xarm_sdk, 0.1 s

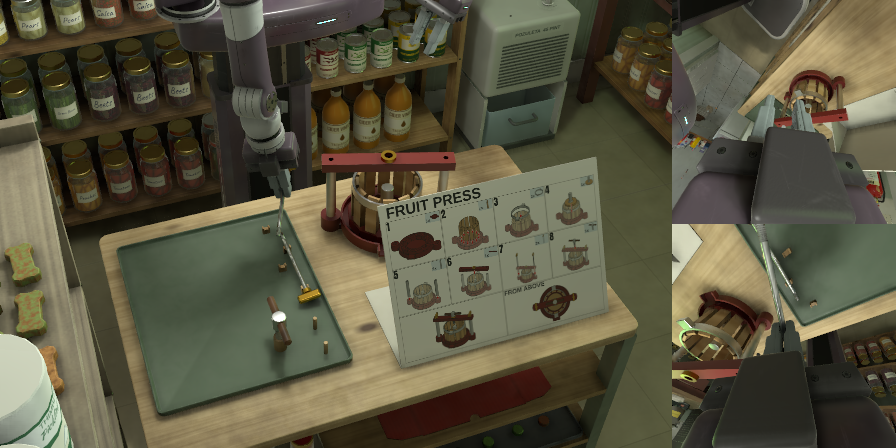R 411 -108 1033, 1 19 -98, -38 -91 -18, 7. L 254 241 1191, 0 -37 -93, 85 48 -20, 28. Base. Camera 1646 -447 2173, -68 25 -69, 34 94 1
right.set_servo_cartesian([410.9, -108.2, 1032.7, -169.8, 3.9, -22.2])
right.set_gripper_position(64)
left.set_servo_cartesian([254.4, 241.4, 1190.5, -168.1, 18.1, 123.3])
left.set_gripper_position(250)
base.move(0.0, 0.0, 0.0)

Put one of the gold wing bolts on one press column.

right.set_servo_cartesian([418.0, -84.2, 1062.2, -163.5, 13.4, -39.9])
right.set_gripper_position(0)
left.set_servo_cartesian([303.7, 191.0, 1186.1, -160.2, 21.2, 137.0])
base.move(0.0, -0.1, 0.0)
